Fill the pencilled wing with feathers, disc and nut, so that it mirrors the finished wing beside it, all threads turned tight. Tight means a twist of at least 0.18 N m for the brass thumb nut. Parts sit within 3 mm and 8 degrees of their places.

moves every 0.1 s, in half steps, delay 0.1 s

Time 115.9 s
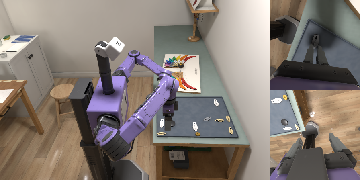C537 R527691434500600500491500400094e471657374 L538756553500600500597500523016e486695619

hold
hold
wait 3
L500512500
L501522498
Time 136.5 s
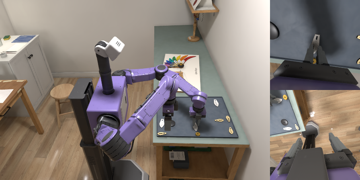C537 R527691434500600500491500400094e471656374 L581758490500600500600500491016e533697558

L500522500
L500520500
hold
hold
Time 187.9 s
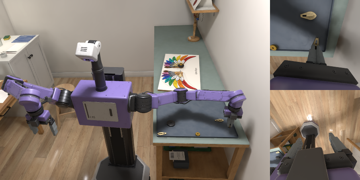C537 R378691425500600500401500515094e322657485 L627746477501600500597499476005e559717521

L462490501502508501500
L475496501
hold
L493500501
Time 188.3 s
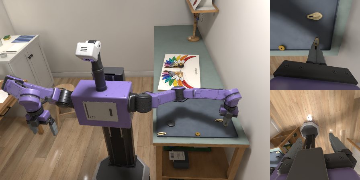C537 R378691425500600500401500515094e322657485 L622745477500600500596500473005e557717524

hold
hold
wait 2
B500500505
B500500512
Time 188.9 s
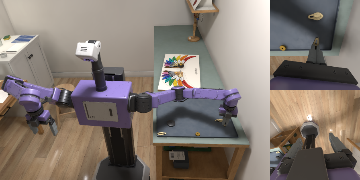C537 R378691425500600500401500515094e322657484 L621745477500600500596500473005e557717525

B500500522
B500500532
L501500503 B500500541
R503500499 B500500548
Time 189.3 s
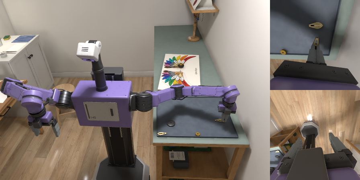C537 R384691421500600500400500508094e324657474 L623745491500600501598500480005e555716535

L501500503 B500500555
L501500503 B500500562
L501500503498498499500 B500500568
B500500573
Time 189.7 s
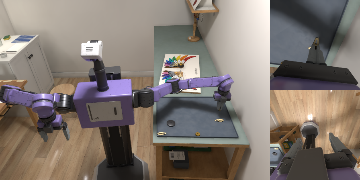C537 R400691413500600500400500491094e333657454 L624745522500600500600500497005e549717555

L499500502 B500500577
B500500581
R500500500 B500500583
L499500502 B500500584
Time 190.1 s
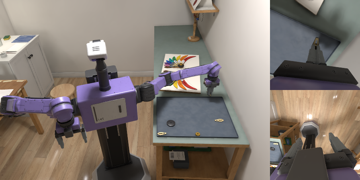C537 R424691406500600500405500469094e349657430 L617745564500600500598500521005e536717579

B500500584
B500500584
B500500582
B500500579
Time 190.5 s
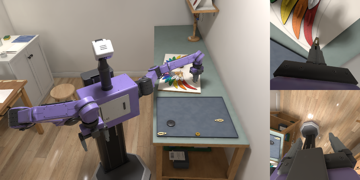C537 R453691405500600500417500444094e372656411 L595745610500600500588500547005e516717600

B500500575
B500500571
B500500565
L501500498 B500500558
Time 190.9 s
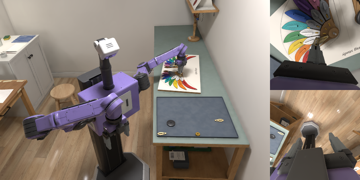C537 R475691410500600500431500428094e394656398 L571745641501600500577500564005e496717614

B500500551
B500500543
R498500499 L501498498 B500500535
L501498498 B500500526
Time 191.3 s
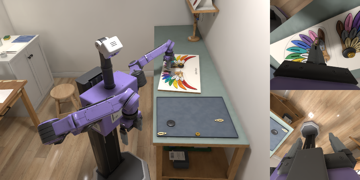C537 R487691415500600500440500420094e409656393 L554745655501600500568500573005e482717620

L501498498499502502500 B500500517
R496500498 L504500497 B500500508
hold
R499500497
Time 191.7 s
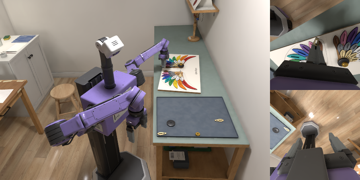C537 R491691417500600500444500417094e413657392 L548745660500600500566500575005e479717622

hold
hold
hold
L507500495500512500500
L515500487500526500500
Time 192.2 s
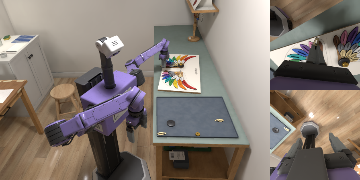C537 R491691417500600500444500417094e413657392 L549745660500600500567500575005e479716622

L528500478500548500500
L539500470500566500500
L548498466500580500500
L554498462501590498500
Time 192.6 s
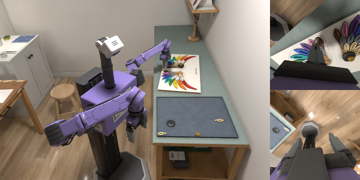C537 R491691417500600500444500417094e413657392 L553745656499600500583501556005e481715623

L556500458501594498500
L557500457498598499500
L557500457498598499500
L557502457500596500500
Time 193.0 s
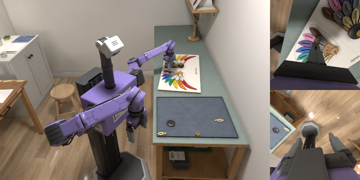C537 R491691417500600500444500417094e413657392 L562745650500600500600500509005e486711624

L553506459500590500500
L552510463501584498500
L545518466499576497500
L538524472498566499500
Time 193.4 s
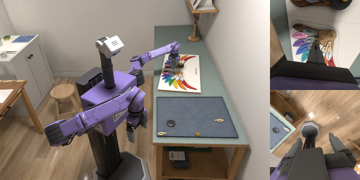C537 R491691417500600500444500417094e413657392 L570746644500600500592500461005e491709624

L529534476500552500500
L521538484500536500500
L513538491500522500500
L507530495
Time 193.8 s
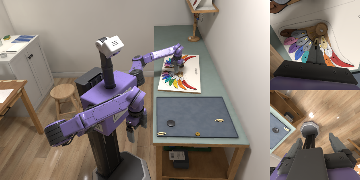C537 R491691417500600500444500417094e413657392 L575751640499600500578500437005e494710624

L503520499
hold
hold
hold
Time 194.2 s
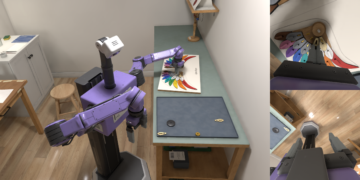C537 R491691417500600500444500417094e413657392 L575754640500600500576500435005e494711624

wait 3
L500504500
L500508500
L500510500
L498510499
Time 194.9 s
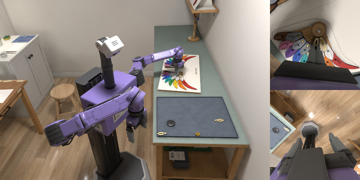C537 R491691417500600500444500417094e413657392 L575755640500600500576500435005e494711623

L498508499
hold
hold
hold
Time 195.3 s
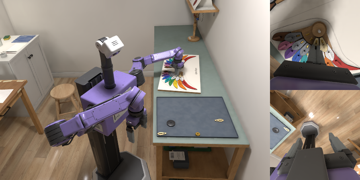C537 R491691417500600500444500417094e413657392 L575756640500600500576500435005e494712623

L500500500500500500511
hold
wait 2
L500496500
L500478500
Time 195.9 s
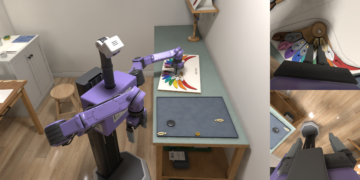C537 R491691417500600500444500417094e413657392 L575756640500600500576500435016e494712623

L503458495
L513446464500506500500
L528444425501514498500
L542458387500522500500
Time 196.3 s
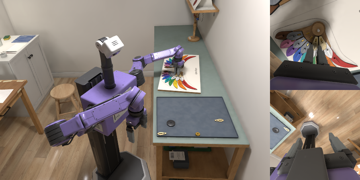C537 R491691417500600500444500417094e413657392 L577749636500600500574500433016e495709624

L551472364500526500500
L557484352500528500500
L557492347500528500500
L558496346498528499500
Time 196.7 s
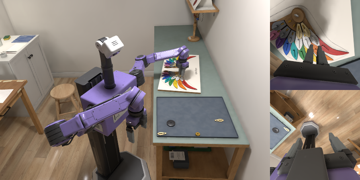C537 R491691417500600500444500417094e413657392 L584746617500600500566500424016e503708623

L558498346498528499500
L558498346498530499500
L558500346500530500500
L558500346500530500500
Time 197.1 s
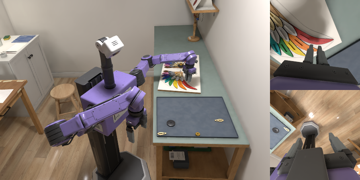C537 R491691417500600500444500417094e413657392 L593746593500600500553500415016e517707619

L558500344500528500500
L558498344498528499500
L558498344498528499500
L558498346498530499500
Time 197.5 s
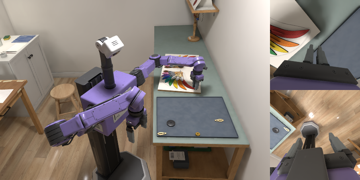C537 R491691417500600500444500417094e413657392 L602746569500600500539501408016e533701611

L558500346498530499500
L559500346498530499500
L560500345498528499500e587470391
L560500345498528499500
